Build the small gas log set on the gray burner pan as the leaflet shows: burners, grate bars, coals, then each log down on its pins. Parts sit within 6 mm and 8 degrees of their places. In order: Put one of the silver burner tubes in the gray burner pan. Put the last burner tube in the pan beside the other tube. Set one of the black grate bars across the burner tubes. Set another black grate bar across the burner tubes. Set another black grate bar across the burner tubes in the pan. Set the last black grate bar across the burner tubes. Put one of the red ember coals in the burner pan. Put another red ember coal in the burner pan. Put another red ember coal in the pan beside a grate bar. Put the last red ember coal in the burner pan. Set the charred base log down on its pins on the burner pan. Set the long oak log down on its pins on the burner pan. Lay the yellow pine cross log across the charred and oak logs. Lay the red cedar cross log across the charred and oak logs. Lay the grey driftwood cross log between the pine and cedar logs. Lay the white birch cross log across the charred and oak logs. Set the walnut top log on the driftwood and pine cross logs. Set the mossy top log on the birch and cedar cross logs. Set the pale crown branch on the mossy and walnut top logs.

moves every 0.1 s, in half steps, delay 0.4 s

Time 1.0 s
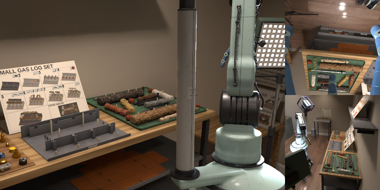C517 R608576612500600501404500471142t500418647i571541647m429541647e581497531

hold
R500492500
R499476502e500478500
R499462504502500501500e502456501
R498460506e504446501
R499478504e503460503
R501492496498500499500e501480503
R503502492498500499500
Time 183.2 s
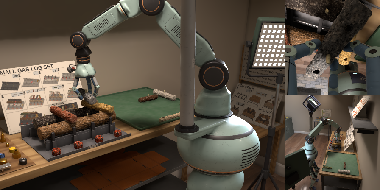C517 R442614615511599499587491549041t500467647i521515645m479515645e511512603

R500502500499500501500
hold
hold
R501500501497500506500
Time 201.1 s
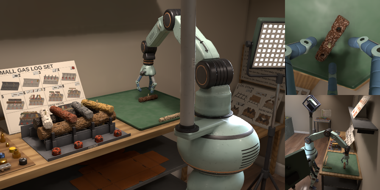C517 R512640731500600499438500578065t500459646i534521646m465520647e541533662

hold
R497510500t500504500i497498500m503498500
R496520502499500499500t500503500i497497500m504497499
R497530503t500504500m503498500
R499534501500498500500i497498500m504498500
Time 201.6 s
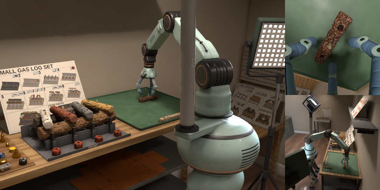C517 R513643732500600500438500578065t500459646i534521646m465520647e541536663

R500530500t500500501i500500501m500501500
R500524500t500500501m500501500
R500512500m499501500
Rt500501499
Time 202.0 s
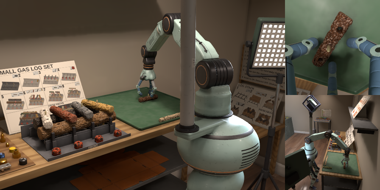C517 R512646732500600500438500578059t500462646i532519646m468519646e540539665

Rt500500499
hold
Rt500506500i494497499m504497500
Rt500511500i489494499m510494500
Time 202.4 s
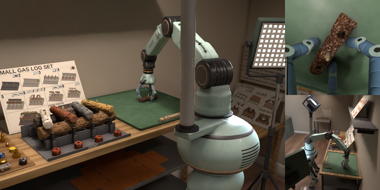C517 R512652733500600500437500578058t500463647i532518647m469519646e540541666

Rt500511500i489494500
Rt500510500i491495500m509494500
Rt500502499i499498499m501499499
Rt500505497i496495497m504496497
R500498500t500507496i493493495m507494495
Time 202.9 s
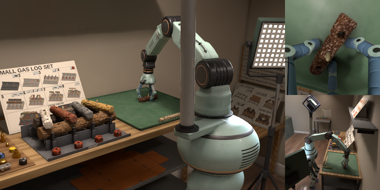C517 R512652733500600500437500578049t500468646i528516646m472517646e540541666

R499486499500498500500i494494496m506494496
R495468490500494500500t500511497i493493497m507493498
R481454467500476500500i495493498m504494499
R466444442500454500500
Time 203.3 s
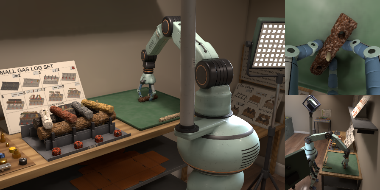C517 R512652733500600500437500578040t500471647i523515646m477515646e540541666

R455442419500438500500t500510497i496493498m504493498
R446444402500426500500
R443450397499420499500
R441454398499420499500i497492498m503492498
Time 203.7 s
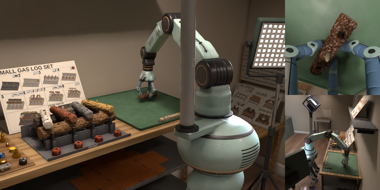C517 R511647731500600500434500575036t500471646i520513645m479514645e539536663

R440456397497418500500
R443460397497420500500t500511496i499493498m500493498
R441462395499418501500
R441466398499420501500i495495497m505495497
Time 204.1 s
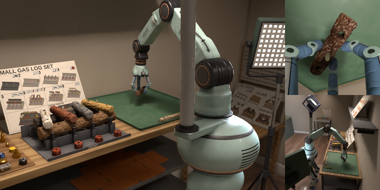C517 R499634710500600501404500528035t500471647i520513645m480513645e536521649

R441466395499418499500
R441468395499418499500
R441472398497420500500
R441472398499420501500
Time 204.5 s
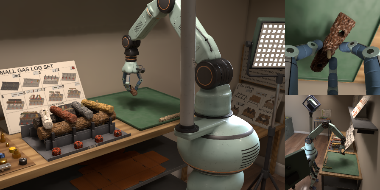C517 R486625687500600501405500467033t500471647i519512645m481512645e533511635

R441474395499418501500
R441476395497420500500
R441480398499422499500
R440482400500420500500
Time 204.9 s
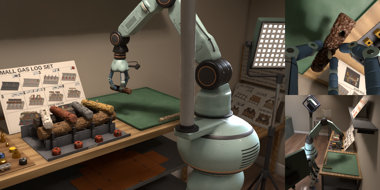C517 R475619667500600501436501423032t500472646i517513644m483513644e530505623

R443486402499422501500
R446492405497426500500
R455500419497436500500
R463508434499448501500
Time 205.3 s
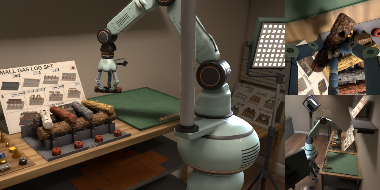C517 R462614644500600500492501400032t500472646i517513644m483513644e526503612

R475516459499468501500
R488520478499484501500
R495512493499494501500
hold
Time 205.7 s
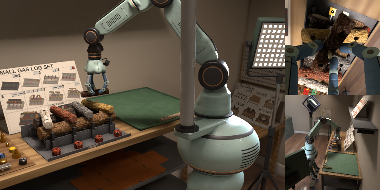C517 R448611621501600501552500415032t500472646i517513644m483513644e521505604

hold
R499500501493500496500
R496502502485502492500
R494504503485502492500
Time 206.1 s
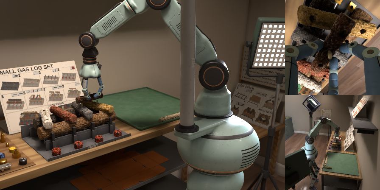C517 R445614615500600500565500424032t500472646i517513644m483513644e518507602

R497506503491502495500
R500510500
R500512500
R500516500
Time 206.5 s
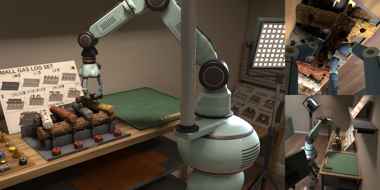C517 R444615615503600495565494424032t500472646i517513644m483513644e516508604

R501516501
R500512500
R500508500
hold
